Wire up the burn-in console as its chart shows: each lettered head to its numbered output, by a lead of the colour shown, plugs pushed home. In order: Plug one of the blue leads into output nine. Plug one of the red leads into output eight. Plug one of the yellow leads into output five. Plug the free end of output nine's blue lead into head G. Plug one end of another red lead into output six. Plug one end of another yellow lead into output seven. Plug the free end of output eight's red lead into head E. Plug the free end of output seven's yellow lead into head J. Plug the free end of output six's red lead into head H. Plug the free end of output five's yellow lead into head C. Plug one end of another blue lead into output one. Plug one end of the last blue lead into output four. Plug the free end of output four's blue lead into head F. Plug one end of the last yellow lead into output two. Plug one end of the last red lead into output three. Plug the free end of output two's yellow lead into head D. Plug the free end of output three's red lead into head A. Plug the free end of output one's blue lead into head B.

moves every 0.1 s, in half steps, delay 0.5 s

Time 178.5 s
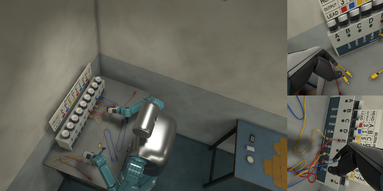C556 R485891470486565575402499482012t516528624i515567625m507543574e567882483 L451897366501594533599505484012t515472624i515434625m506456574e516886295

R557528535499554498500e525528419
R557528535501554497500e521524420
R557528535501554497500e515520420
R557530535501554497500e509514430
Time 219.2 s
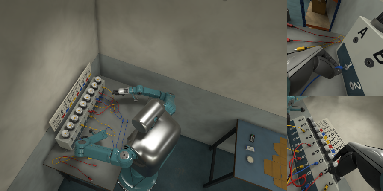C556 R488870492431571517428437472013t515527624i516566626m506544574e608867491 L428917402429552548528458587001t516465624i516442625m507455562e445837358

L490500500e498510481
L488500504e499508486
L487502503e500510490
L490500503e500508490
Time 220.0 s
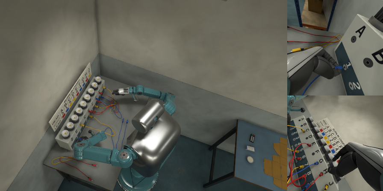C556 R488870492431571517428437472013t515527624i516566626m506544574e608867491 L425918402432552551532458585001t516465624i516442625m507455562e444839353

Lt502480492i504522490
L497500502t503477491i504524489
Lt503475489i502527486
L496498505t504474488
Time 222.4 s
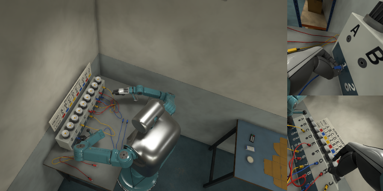C556 R488870492431571517428437472013t515527624i516566626m506544574e608867491 L422917403432553551531459585004t514466624i516439625m507455562e444839352

L550444466494492489500
L560432463488486479500m500500502
L570438473484480469500m500500502
L576452487482474464500m500500502
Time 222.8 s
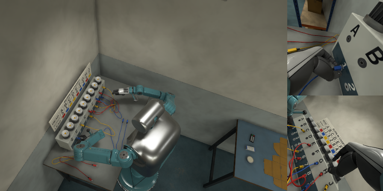C556 R488870492431571517428437472013t515527624i516566626m506544574e608867491 L424916402432553551532459585012t514472624i515433625m507457567e444839351

L581468510484472459500m500500502e502478542
L582478530487472457500m500500502e506464566
L579484543491470456500m500500502e509466567
L578490548494468454500m500499502e510488553
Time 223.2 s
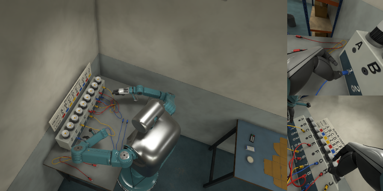C556 R488869492431570517428437472013t515527624i516566626m506544574e608867491 L436904395436565541518461590013t515473625i515433625m506457571e442832347

L575492551499468453500
L573494552503468455500
L570494552507468457500
L569496553510468457500
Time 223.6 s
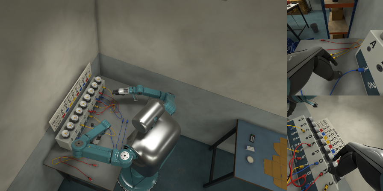C556 R488870492431571517428437472013t515527624i516566626m506544574e608867491 L455899400454586521485470594012t515473625i515433625m506457573e443826358

L566498552512468457500
L565500554515468458500
L563502555519468460500
L560502555522466463500
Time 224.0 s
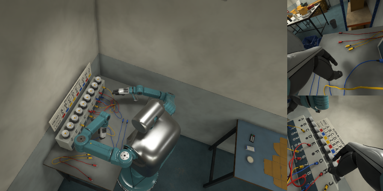C556 R488870492431571517428437472013t515527624i516566626m506544574e608867491 L469898409476596515459476588013t515473625i515433625m506456574e445830364

L559504553524466466500
L557508554527464466500
L557512557531464468500
L556516555532464470500
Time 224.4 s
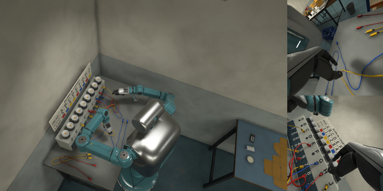C556 R488870492431571517428437472013t515527624i516566626m506544574e608867491 L484898420501597523434484573013t515473625i515434625m506456574e447837365

L555522554535464473500
L550530552534464476500
L542542544535464480500e527560464
L532552531532466483500
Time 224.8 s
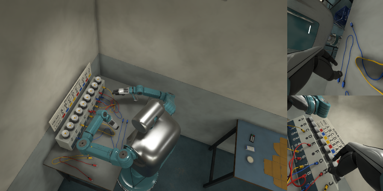C556 R488870492431571517428437472013t515527624i516566626m506544574e608867491 L498900434516588545413491549013t515473625i515434625m506456574e449846362

L519550518524476489500
L509540511516486495500
L503526508
L504514505
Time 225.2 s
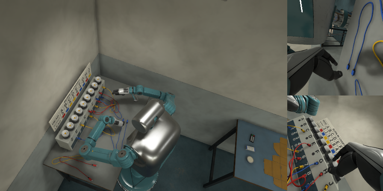C556 R488869492431571517428437472013t515527624i516566626m506544574e608867491 L507906445515572568403498523013t515473625i515434625m506456574e454859356

L501506502
hold
hold
hold
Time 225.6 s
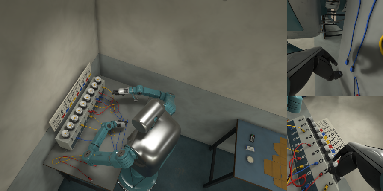C556 R488870492431571517428437472013t515527624i516566626m506544574e608867491 L509913448511565576401500514013t515473625i515434625m506456574e459867351

L503520510
L504540522
L505552529
L505554529t500496500i500503500
L504548525t500494500i500505500
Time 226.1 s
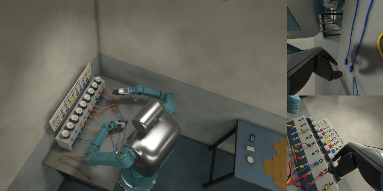C556 R488870492431571517428437472013t515527624i516566626m506544574e608867491 L509913448511564576401500515013t515473625i515434625m506456574e459867351

L503536518i500505500
L502518509t500495500i500505500
Lt500495500i501505500
Lt500495500i501505500
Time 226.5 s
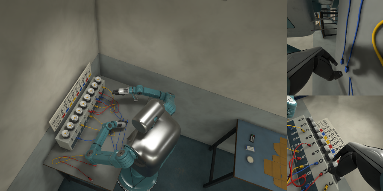C556 R488870492431571517428437472013t515527624i516566626m506544574e608867491 L510923454511564576401500515012t515472625i515434625m506456574e465872357

L500500500t500498499i500502499
Lt501489496i502511496m500500498
Lt502478491i503521491m500500497
Lt503472487i505527487
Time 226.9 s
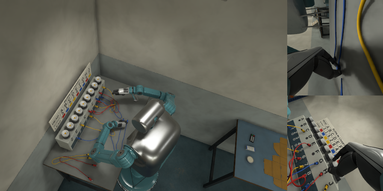C556 R488870492431571517428437472013t515527624i516566626m506544574e608867491 L511928456511564576401500515003t515466625i516440626m506456574e468874359

L498486501t503473488m500500497
L498462501502498499500m500500497e478482497
L497436500500490500500i505527487m500500497
L500416500498476501500m500500497
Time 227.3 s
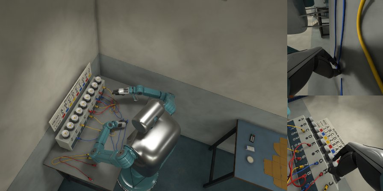C556 R488870492431571517428437472013t515527624i516566626m506544574e608867491 L511928456511564576401500515001t515464624i516441625m506456573e468874359

L502402496499464498500e464468477
L501396489499460498500m500500497e486494465
L486408473499456498500
L463434453499454498500m500500497
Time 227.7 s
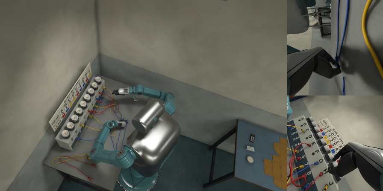C556 R488870492431571517428437472013t515527624i516566626m506544574e608867491 L511923456510564576401500513000t515463624i516442625m506456570e464871358

L444466437499454498500
L430494436499456498500m500499497
L420514446499456498500
L414526458499456498500
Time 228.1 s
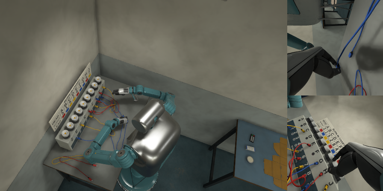C556 R488870492431570517428437472013t515527624i516566626m506544574e608867491 L510903454491565576401500489000t515463624i516442625m506456566e460868351

L409530467497456500500
L406532477497456500500
L405534488500456500500
L403536499500456500500
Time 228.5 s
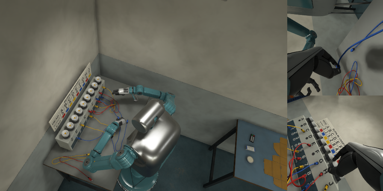C556 R488870492431570517428437472013t515527624i516566626m506544574e608867491 L494897440466566567411501454000t515463624i516442625m506455563e462871333

L405536511499454498500
L406538522497454500500
L411538529499458498500t505474489
L418540531499462498500
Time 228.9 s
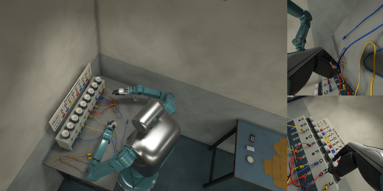C556 R488870492431571517428437472013t515527624i516566626m506544574e608867491 L474904435447567552430501428000t515463624i516442625m506455562e466874324

L431534528500470500500
L449522522500482500500
L465510514
L481504508
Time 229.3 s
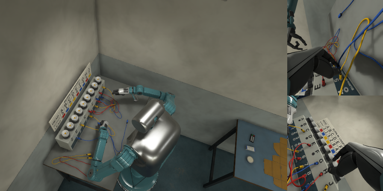C556 R488870492431571517428437472013t515527624i516566626m506544574e608867491 L453912438435569532456501410000t515463624i516442625m506455562e472880330

L491502505
hold
hold
hold
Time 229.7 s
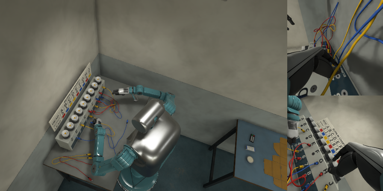C556 R488870492431571517428437472013t515527624i516566626m506544574e608867491 L442917441431569522470501405000t516463624i516442625m506455562e474882337

L498500501501502504500
L496500501
L491500502500502503500
L490498503
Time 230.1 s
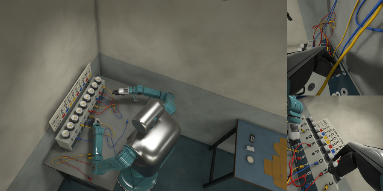C556 R488870492431571517428437472013t515527624i516566626m506544574e608867491 L440917442431569522470501405000t516463624i516442625m506455562e473881338

L488500504
L487500503
L490500503
L492500503
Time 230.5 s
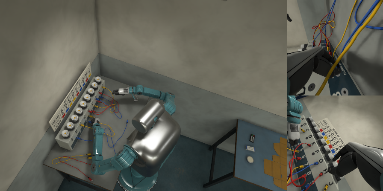C556 R488870492431571517428437472013t515527624i516566626m506544574e608867491 L439917442430567523469500405000t516463624i516442625m506455562e473881338

L494500502
hold
hold
hold
